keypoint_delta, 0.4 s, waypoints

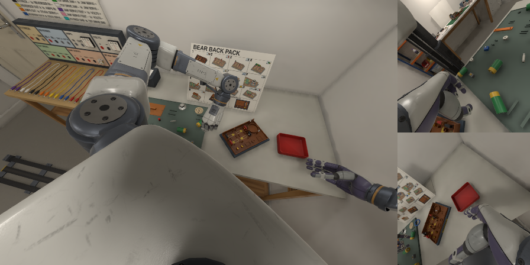R 418 486 127, -83 41 38, 56 61 57, 96, tips 15 -12 123, 21 106 124, 4 106 125, -13 107 122, -28 104 102. L 45 556 348, -1 100 -1, 53 1 84, 17, tips 16 -24 124, 16 -68 125, 6 -44 73, -10 -40 65, -21 -39 58. Base. Head 47 60. Camera 632, 0 87 49, 100 0 0

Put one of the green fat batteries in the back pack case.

R500500500t500500500i500500500r500500500l500500500 L364503508489499513511500494t499502500i499496500m499500501r500500502l500500501 B500500500
